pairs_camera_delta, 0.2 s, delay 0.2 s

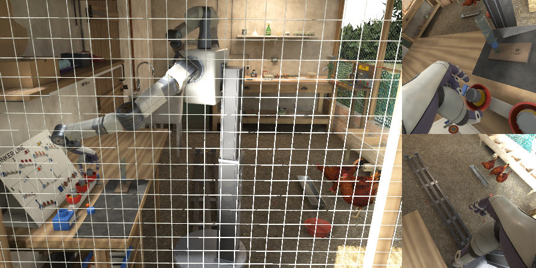R -143 -408 1982, -34 82 47, 81 1 58, 96, tips 15 -12 123, 21 106 124, 4 106 125, -13 107 122, -28 104 102. L -525 169 1497, -1 95 30, -65 22 -72, 41, tips 15 -10 124, 15 -89 125, 6 -44 74, -10 -40 66, -21 -39 59. Base. Camera 1571, 1 -95 -31

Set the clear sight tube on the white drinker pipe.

R: position x=+1 y=+0 z=+0 rotation rx=+0.0 ry=+0.0 rz=+0.1 | L: position x=+1 y=-1 z=+0 rotation rx=+0.8 ry=-49.0 rz=-15.5 grip=-15 thumb thumb_x=+0 thumb_y=-9 thumb_z=+0 index index_x=+0 index_y=+15 index_z=+0 middle middle_x=+0 middle_y=+0 middle_z=+0 ring ring_x=+0 ring_y=+0 ring_z=+0 little little_x=+0 little_y=+0 little_z=+0
